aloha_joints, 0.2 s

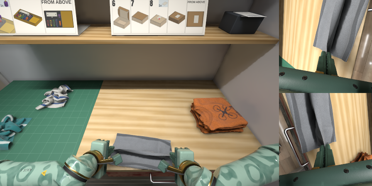R joints 63 44 -112 142 36 -109 53, 332 -137 848, 62 10 -78, 79 -4 62, 2. L joints 44 48 -86 138 32 -94 21, 358 122 847, 59 -20 -78, -79 7 -61, 2. Torso joints 326. Base. Head 0 43. Camera 153 0 1367, 73 0 -68, 0 -100 0
[0.771, 0.830, -1.497, 2.411, 0.553, -1.646, 0.370, 0.02, 1.104, 0.761, -1.950, 2.476, 0.620, -1.909, 0.928, 0.02, 0.326, 0.000, 0.000, 0.000, 0.001, 0.750]

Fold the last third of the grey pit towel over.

[0.684, 0.853, -1.565, 2.390, 0.295, -1.570, 0.403, 0.03, 1.023, 0.738, -2.042, 2.436, 0.418, -1.940, 0.991, 0.03, 0.326, 0.000, 0.000, 0.000, 0.002, 0.751]
